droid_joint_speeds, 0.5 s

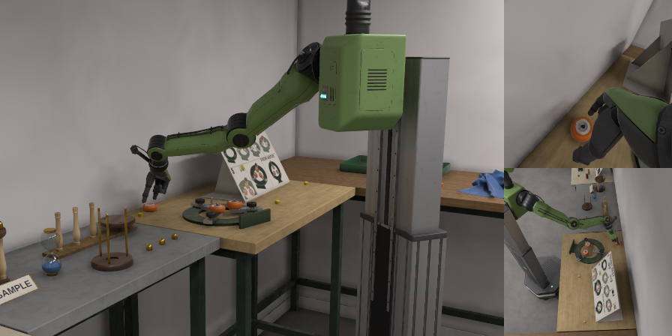R joints 30 41 43 -73 113, 467 -653 51, 31 -11 -94, -60 -79 -11, 47, tips 15 5 125, 15 89 126, 6 44 74, -10 40 66. Torso joints 853. Base. Camera 866 1364 537, -35 -92 -18, -93 36 1

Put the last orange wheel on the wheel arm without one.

[0.05, 0.00, -0.21, 0.23, -0.12, 0.51, 0.000, 0.000, 0.000, 0.000, 0.000, 0.000, 0.000, 0.000, 0.000, 0.000, 0.000, 0.000, 0.000, 0.000, 0.000, 0.000]
